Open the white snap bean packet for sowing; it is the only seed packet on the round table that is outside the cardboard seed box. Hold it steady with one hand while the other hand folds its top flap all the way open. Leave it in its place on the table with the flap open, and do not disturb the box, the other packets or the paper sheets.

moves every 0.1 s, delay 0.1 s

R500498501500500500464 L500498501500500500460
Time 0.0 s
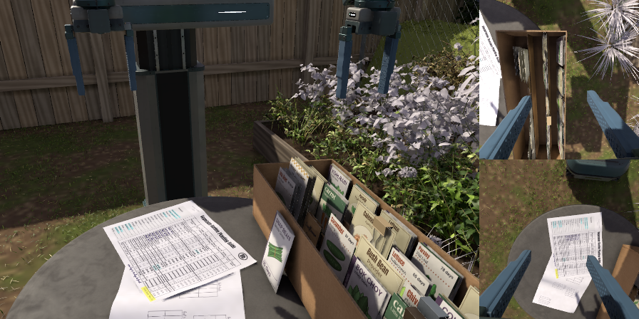C525 R442547423501600500594499535080e435484449 L557547419500600500594500535080e548484443

R505498499498499499500 L501498500497499503460
R514498496495498497500 L504497499494496507460
R521497494493498496500 L507496500491494509500
R524497493492497496500 L508494499490494510460
R526496492491496495500 L507492499489494511460
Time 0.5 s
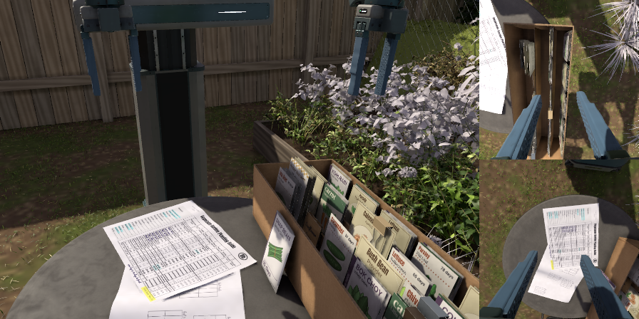C525 R451547420507599490592498539044e439484451 L560546418486598487589518542032e556484449

R528495491490496495500 L508490498489494511461
R529494490490497494500 L508488498489494511500
R531492490490497494500 L508486498489494512500
R531491490489496494500 L508484499489493512500
R532490490488495494500 L508481498488493512500
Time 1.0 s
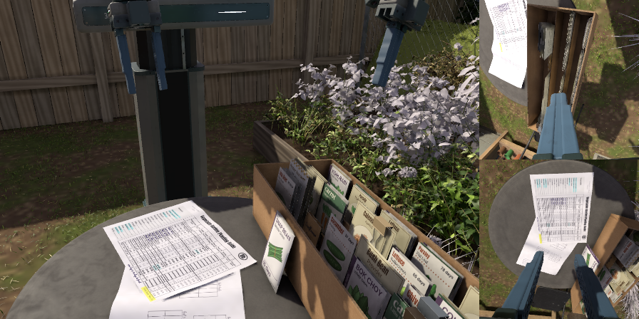C525 R466544415516595474589497545044e447484456 L564541417471590467579542545000e570484460

R532488490489496494500 L508479498488493512500
R533487489489496494500 L509478498488493512500
R532486489489496494500 L509476498489494512500
R532485490489496494500 L509475499489494512500
R530484491489496494500 L509473499489493512500
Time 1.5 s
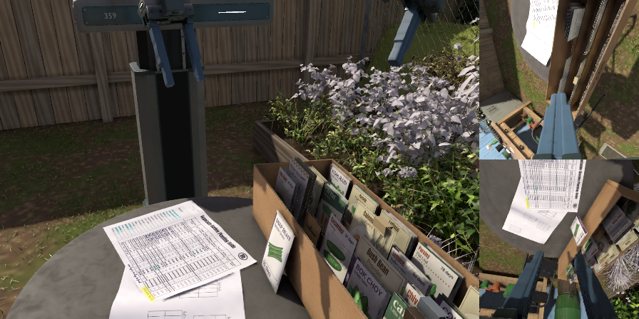C525 R483538409528586457585498552044e455484460 L569530415457572446561567542000e581484470

R529484491490496494500 L508472499489493511500
R527484492490496494500 L509472499489494511500
R527484492491496495500 L509471498489494511500
R524485493492497495500 L509471499489494511500
R522485494492497496500 L508472499490494510500
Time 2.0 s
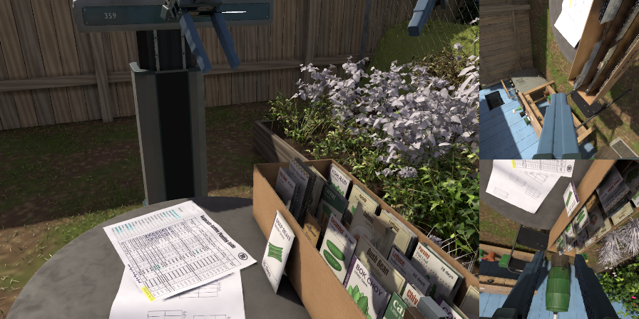C525 R499531404540573445581499558044e462484461 L574515414452548427538587532000e588484479

R515488496494498497500 L506478500493496507500
hold
R500497500 L499495500499500501500
hold
hold
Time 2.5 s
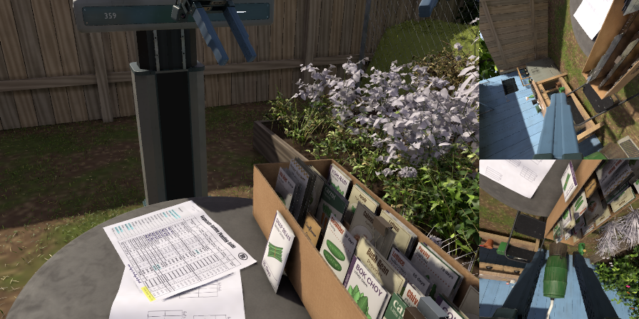C525 R502529403542570443580500559044e464484462 L575511414451542423533590529000e589484481

hold
hold
L498498502
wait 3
R499499501
R499501501e500503499 L499501501e499503500
R499505501e500507499 L498505501e499507500
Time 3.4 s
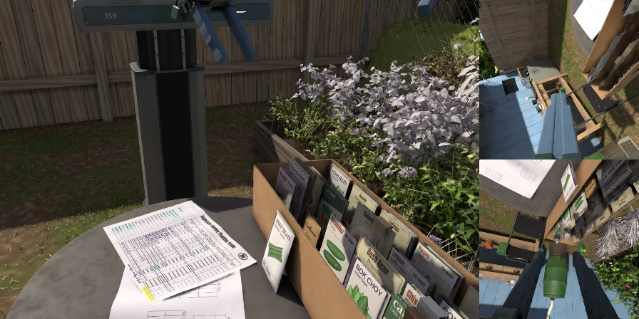C525 R502529403542570443580500559044e464485462 L575512414451542423533590529000e589485481

R499510501e500512500 L499509501e499512500
R499514501e500516499 L499513501e500516500
R500517501e500519499 L499517501e500519500
R500521500e501521498 L499521501e499521499
R499524500e501522497 L499524500e499522499
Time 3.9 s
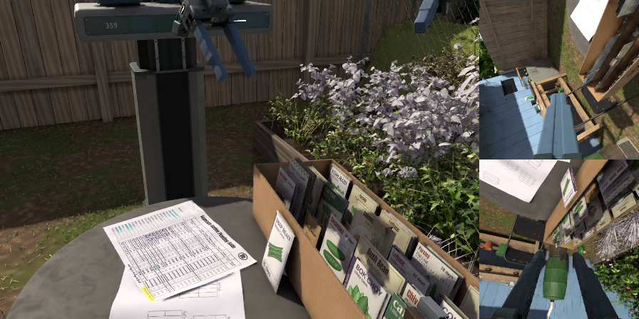C525 R502538403542571443580500559044e464493461 L575520414451542424533590529000e589493481

R499527501e502522497 L499527500e499522498
R499526501e501522498 L499525501e499522499
R499525501e501522498 L499524501e500522500
R499524501e500522499 L499522501e500522500
R499524501e501522499 L499523501e500522500
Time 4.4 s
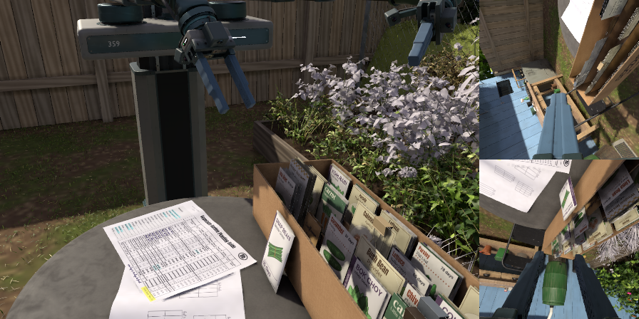C525 R502552403541572444580500559044e464506461 L575535414452544424534589530000e589506481

R499524501e501522499 L500523501e500522500
R499524501e500522499 L500523501e500522500
R500524501e501522499 L499523501e500522500
R500524501e501522499 L499523501e499522500
R499524501e500522499 L499523501e499522500
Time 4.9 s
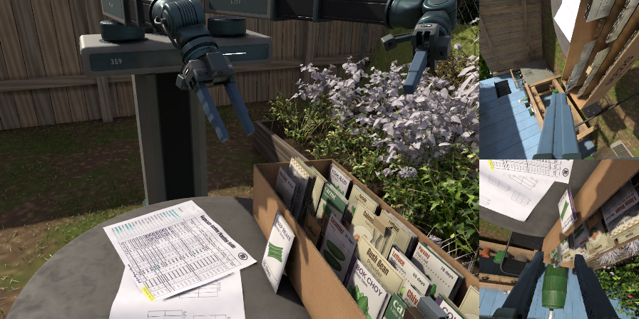C525 R502564403541572444580500559044e464518461 L575546414452544424534589530000e589518481

R499524500e500522499 L499523501e500522499
R499524500e500522498 L499523501e499522499
R499525501e501522499 L499524500e500522499
R499525501e501522499 L499524500498500501500e500522499
R500524501e501522499 L500523501e500522500
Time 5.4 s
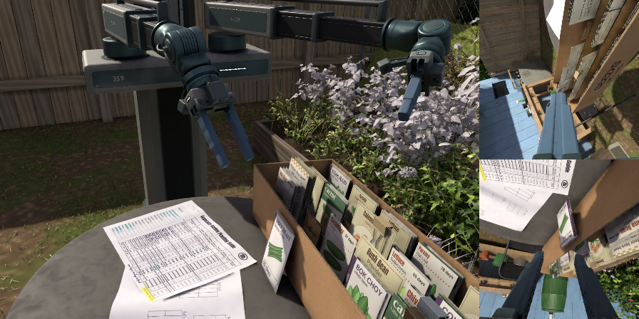C525 R502576403541572444581500559044e464531461 L575559414452544424534589530000e589531481

R500524501e500522499 L500523501e500522500
R499523501e500522499 L499522501e500522500
R499523500e500522500 L499522501e499522500
R499523500e500522499 L499523501e500522500
R499524501e500522499 L500523501e500522499
